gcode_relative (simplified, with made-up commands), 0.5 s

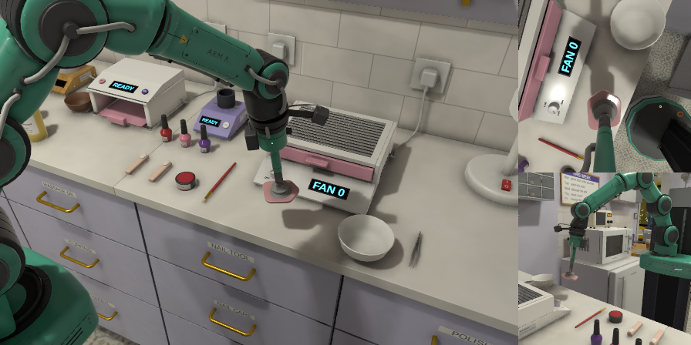R 503 -233 93, 15 -8 -99, -90 -42 -10, 0. Camera -121 -480 672, 71 33 -62, 43 -91 0

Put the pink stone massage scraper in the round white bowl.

G91 G1 X0.8 Y-68.0 Z8.8 A-1.7 B-10.8 C-15.8 S0.0
